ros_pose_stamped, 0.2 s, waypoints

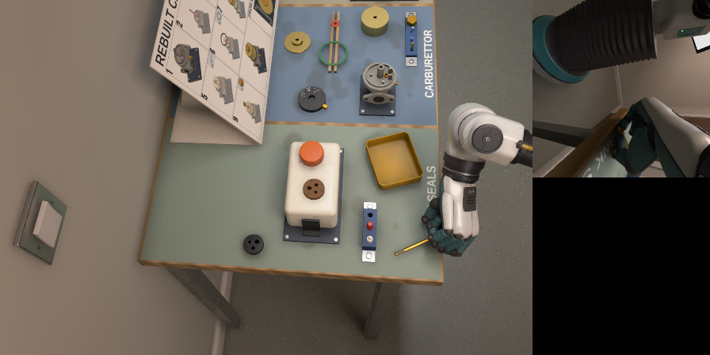R 433 -449 851, 50 33 -80, -54 84 0, 1, tips 18 35 106, 19 58 107, 6 44 70, -10 40 63, -21 39 56. Base. Camera 546 -106 1815, 19 -39 -90, -97 -21 -12
pose: {position: {x: 0.4334, y: -0.4491, z: 0.8506}, orientation: {x: -0.269, y: 0.911, z: 0.090, w: 0.301}}
gripper: {position: 0.0008}
thumb: {thumb_x: 0.0176, thumb_y: 0.0347, thumb_z: 0.1055}
index: {index_x: 0.0187, index_y: 0.0575, index_z: 0.1074}
middle: {middle_x: 0.0063, middle_y: 0.0436, middle_z: 0.0705}
ring: {ring_x: -0.0099, ring_y: 0.0399, ring_z: 0.0627}
little: {little_x: -0.0208, little_y: 0.0392, little_z: 0.0562}
base: {forward: 0.0000, left: 0.0000, turn_left: 0.000}

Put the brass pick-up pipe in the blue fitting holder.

pose: {position: {x: 0.4335, y: -0.4493, z: 0.8511}, orientation: {x: -0.269, y: 0.911, z: 0.090, w: 0.301}}
gripper: {position: 0.0000}
thumb: {thumb_x: 0.0179, thumb_y: 0.0368, thumb_z: 0.1046}
index: {index_x: 0.0189, index_y: 0.0539, index_z: 0.1064}
middle: {middle_x: 0.0063, middle_y: 0.0436, middle_z: 0.0675}
ring: {ring_x: -0.0100, ring_y: 0.0400, ring_z: 0.0605}
little: {little_x: -0.0208, little_y: 0.0391, little_z: 0.0543}
base: {forward: 0.0001, left: 0.0000, turn_left: 0.000}
